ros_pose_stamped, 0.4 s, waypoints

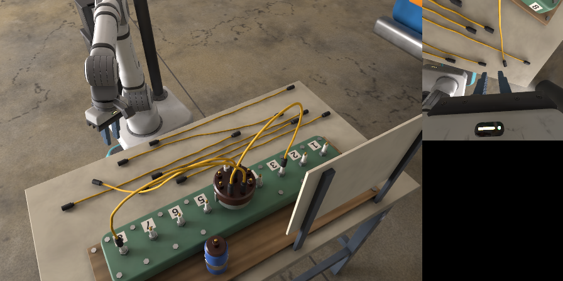R 413 -211 177, -1 -16 -99, 37 -92 15, 24. Base. Camera 1095 -310 867, -55 36 -76, 57 82 -3
pose: {position: {x: 0.4131, y: -0.2107, z: 0.1766}, orientation: {x: 0.979, y: 0.189, z: -0.019, w: 0.080}}
gripper: {position: 0.0238}
base: {forward: 0.0000, left: 0.0000, turn_left: 0.000}

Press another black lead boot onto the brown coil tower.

pose: {position: {x: 0.4046, y: -0.2944, z: 0.0744}, orientation: {x: 0.938, y: 0.284, z: -0.187, w: 0.068}}
base: {forward: 0.0001, left: 0.0000, turn_left: 0.000}
